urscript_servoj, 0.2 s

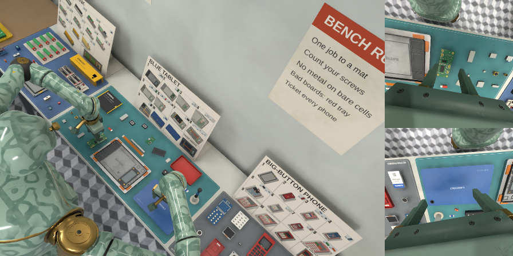R joints 84 66 -87 123 110 -102 80, 404 -288 87, -1 0 -100, -16 99 0, 110. L joints 83 44 -92 120 106 -103 105, 400 167 56, -2 1 -100, 8 100 1, 48. Torso joints 293. Base. Camera 57 -499 1282, 48 27 -84, 68 -72 15
servoj([1.4676, 1.1446, -1.5265, 2.1405, 1.9280, -1.7730, 1.3949]) # right
rq_move(0) # right
servoj([1.4488, 0.7669, -1.6099, 2.0931, 1.8488, -1.7913, 1.8258]) # left
rq_move(144) # left
set_torso([0.293])
set_base([0.000, 0.000, 0.0000])

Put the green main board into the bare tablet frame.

servoj([1.4614, 1.1453, -1.5263, 2.1362, 1.9169, -1.7655, 1.3884]) # right
servoj([1.4118, 0.7336, -1.6139, 2.0559, 1.7946, -1.7648, 1.8101]) # left
set_base([0.000, 0.000, -0.0004])
